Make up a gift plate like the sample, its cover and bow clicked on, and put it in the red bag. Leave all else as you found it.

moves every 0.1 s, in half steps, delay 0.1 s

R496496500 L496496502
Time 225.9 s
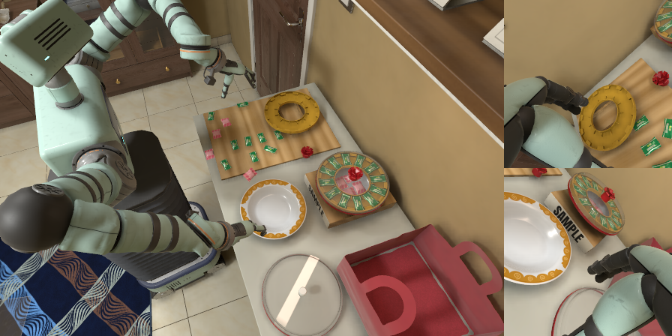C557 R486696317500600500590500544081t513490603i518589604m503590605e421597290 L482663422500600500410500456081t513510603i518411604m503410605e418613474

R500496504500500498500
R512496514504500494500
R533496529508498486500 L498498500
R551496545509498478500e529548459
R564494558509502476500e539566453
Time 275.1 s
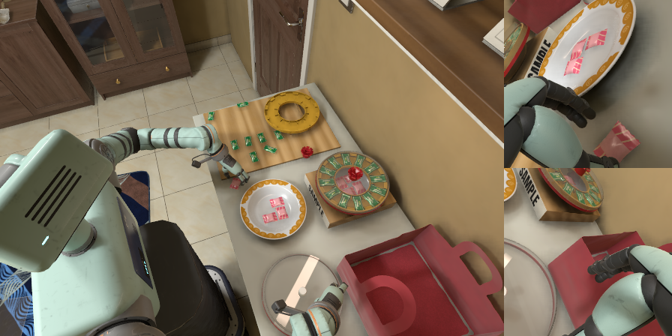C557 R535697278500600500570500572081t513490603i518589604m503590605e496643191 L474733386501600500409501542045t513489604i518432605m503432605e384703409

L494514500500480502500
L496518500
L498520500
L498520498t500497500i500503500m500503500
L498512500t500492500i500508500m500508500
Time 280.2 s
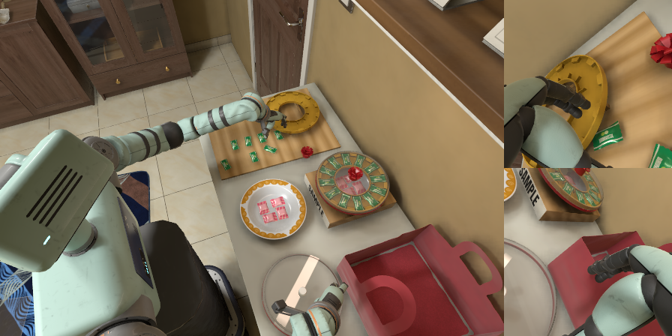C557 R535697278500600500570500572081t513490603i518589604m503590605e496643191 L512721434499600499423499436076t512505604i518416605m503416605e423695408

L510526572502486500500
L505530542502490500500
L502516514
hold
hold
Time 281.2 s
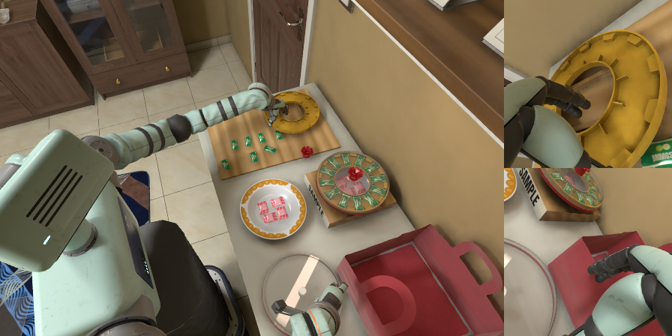C557 R535697278500600500570500572081t513490603i518589604m503590605e496643191 L515727452500600500430500428076t512505604i518416605m503416605e430689408

L498522498t500497500i500503500m500503500
L496512498t500491500i500509500m500509500
Lt500488500i500512500m500512500
Lt500488500i500512500m500512500
Lt500493500i500506500
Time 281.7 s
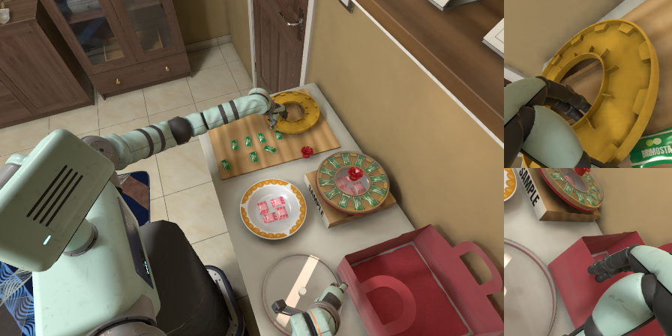C557 R535697278500600500570500572081t513490603i518589604m503590605e496643191 L515733452500600500430500428057t512496605i518426605m503425605e430690407

Li500502500m500501500
Lt501489500i499504500m500501500
L498496500t501484499i499508500m500503499
L498492500
L496472494500508498500t500484498i500511499m500507499
L492452486500518498500
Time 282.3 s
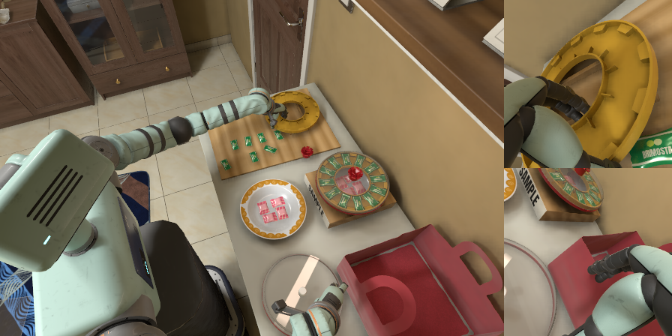C557 R535697278500600500570500572081t513490603i518589604m503590605e496643191 L515733452500600500430500429053t513493605i517428605m503426605e430690407

L479444465500530500500
L462446441500544500500
L446464417500554500500e425520522
L433484404500560500500
L431494398498562502500
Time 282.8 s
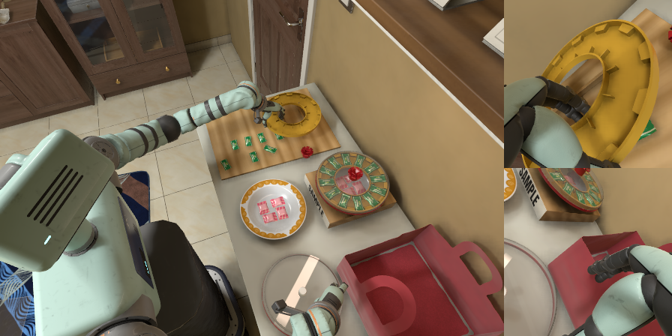C557 R535697278500600500570500572081t513490603i518589604m503590605e496643191 L508721439501600501410501456053t512493604i517429605m503427605e416693412

L435496394498562502500
L447498387498562502500
L463500381496562502500
L481500376496562502500
L493498376498562500500e524514485
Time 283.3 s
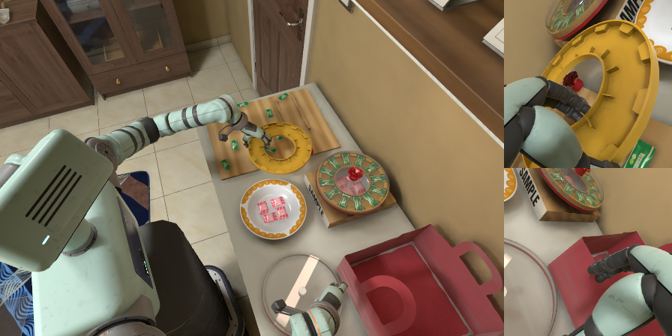C557 R535697278500600500570500572081t513490603i518589604m503590605e496643191 L493720409500600501401500513053t512493604i518429605m503427605e400697414

L499498380498560500500e536516481
L499500386498556500500e542510483
L499508402498548500500e540512481
L500512422498538500500e533514479
L499508456498524500500
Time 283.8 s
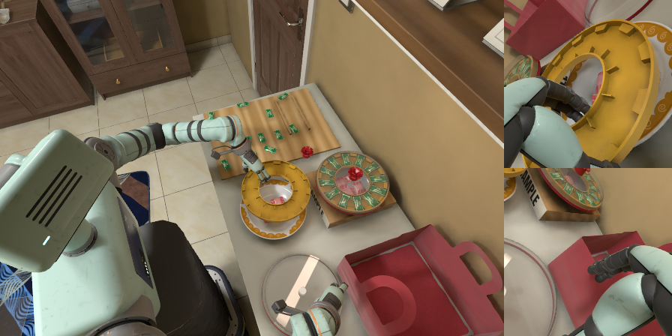C557 R535697278500600500570500572081t513490603i518589604m503590605e496643191 L492721378501600501421500562053t512493604i518429605m503427605e408700410

L498500486498508500500
hold
hold
L494520502498500500500
L494538502
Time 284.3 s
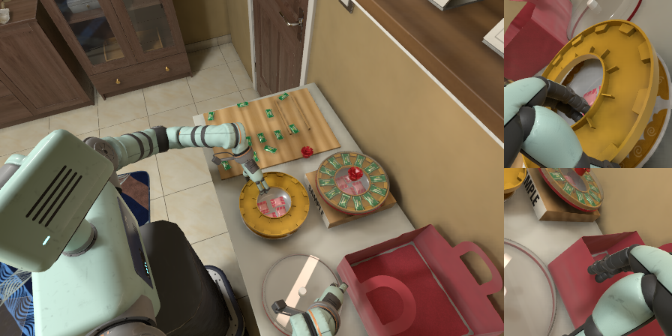C557 R535697278500600500570500572081t513490603i518589604m503590605e496643191 L492723372500600500428500570053t512493604i518429605m503427605e411701408

L496530502498500498500
L496516500
L496508500
L498502500
L498500500
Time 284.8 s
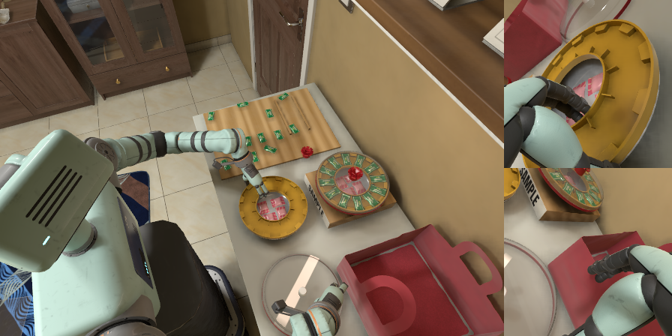C557 R535697278500600500570500572081t513490603i518589604m503590605e496643191 L492730372501600499428501570053t512493604i518429605m503427605e408705406

L498500500
L498500500
L498500500
L498500500
L498500500t501488500i500507500m500505500
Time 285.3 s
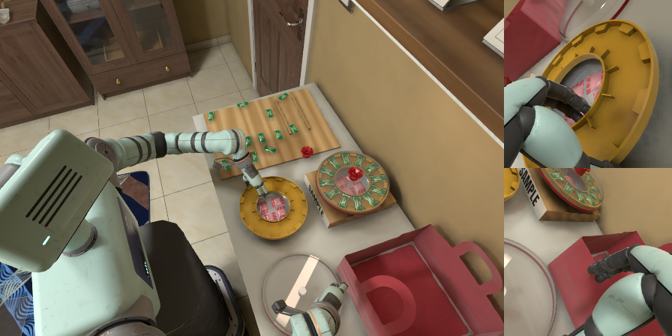C557 R535697278500600500570500572081t513490603i518589604m503590605e496643191 L492731372501600499428501570053t512493604i518429605m503427605e408705405

L498500500t500496500i500502500m500502500
Lt500501500i500499500m500499500
Lt500501500i500499500m500498500
Lt500502500i500498500m500498500
Lt500502500i500498500m500497500
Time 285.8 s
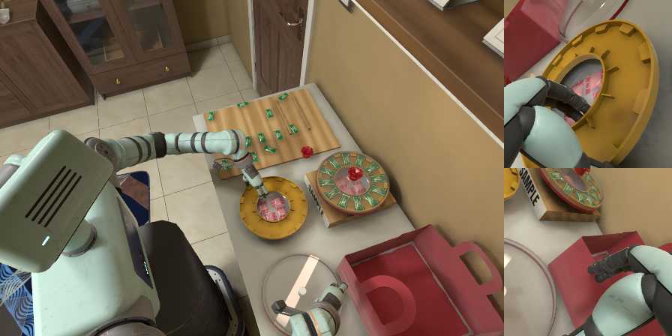C557 R535697278500600500570500572081t513490603i518589604m503590605e496643191 L492731372501600499428501570056t512495604i518427605m503426605e408706405

Lt500506500i500494500m500495500
Li500494500
Lt501504500
hold
L498494500
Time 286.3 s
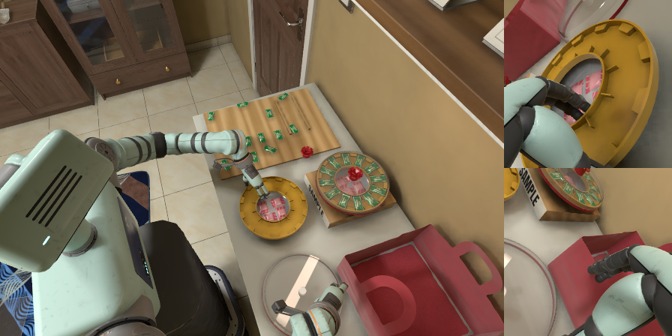C557 R535697278500600500570500572081t513490603i518589604m503590605e496643191 L492731372501600499428502570067t512501604i518421605m503421605e408706405

L498476500
L498456500
L498444500e516476516
L498442500e516476516
L498462500
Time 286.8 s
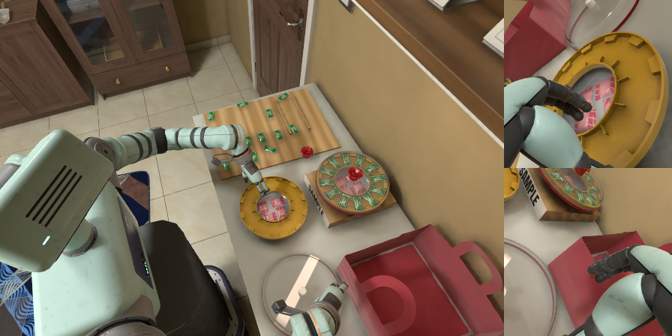C557 R535697278500600500570500572081t513490603i518589604m503590605e496643191 L492723372501600499428501570068t513501604i518420605m503421605e410702408

hold
hold
hold
L503494526500474500500t500497500i500502500m500501500
L507490552500448500500t500494501i500504501m500502500
